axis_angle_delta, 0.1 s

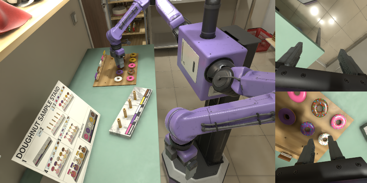R 463 -340 116, 0 1 -100, -52 85 1, 36. L 334 440 171, 0 0 -100, -34 94 0, 94. Base. Camera 472 741 780, -7 -76 -65, -98 18 -10

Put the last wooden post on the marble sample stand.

right position: 1.3 -7.3 -0.4; rotation: -0.02 0.00 1.00 26.5
left position: 0.0 0.0 0.0; rotation: 0.94 0.35 0.04 0.1
base: 0.0 0.0 0.0
